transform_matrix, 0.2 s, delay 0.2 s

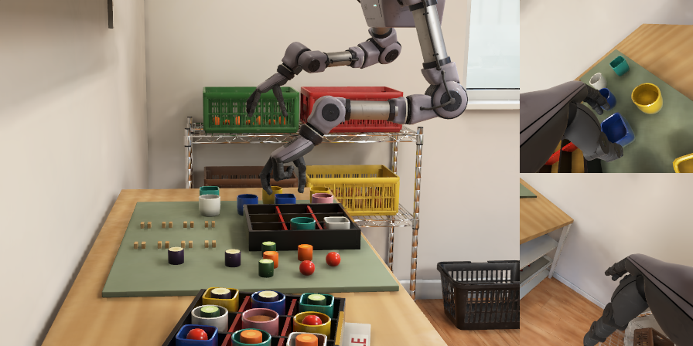R 340 -380 190, 0 0 -100, 100 0 0, 96, tips 15 -12 123, 26 105 124, 5 106 125, -16 106 122, -40 102 103. L 348 283 79, 0 0 -100, -100 -2 0, 64, tips 15 -7 125, 24 -86 126, 5 -86 126, -11 -40 66, -27 -38 59. Base. Camera 535 2062 478, -7 -98 -20, -100 7 0
right matrix: 0.000 1.000 0.000 0.340 1.000 0.000 0.000 -0.380 0.000 0.000 -1.000 0.190; gripper: 0.096; thumb: 0.015 -0.012 0.123; index: 0.026 0.105 0.124; middle: 0.005 0.106 0.125; ring: -0.016 0.106 0.122; little: -0.040 0.102 0.103
left matrix: 0.024 -1.000 0.001 0.348 -1.000 -0.024 0.004 0.283 -0.004 -0.001 -1.000 0.079; gripper: 0.064; thumb: 0.015 -0.007 0.125; index: 0.024 -0.086 0.126; middle: 0.005 -0.086 0.126; ring: -0.011 -0.040 0.066; little: -0.027 -0.038 0.059
base: 0.000 0.000 0.000

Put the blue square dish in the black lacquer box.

left matrix: 0.007 -1.000 0.001 0.349 -1.000 -0.007 0.004 0.284 -0.004 -0.001 -1.000 0.063; gripper: 0.042; thumb: 0.015 -0.019 0.125; index: 0.023 -0.076 0.126; middle: 0.005 -0.076 0.126; ring: -0.012 -0.040 0.065; little: -0.027 -0.038 0.060
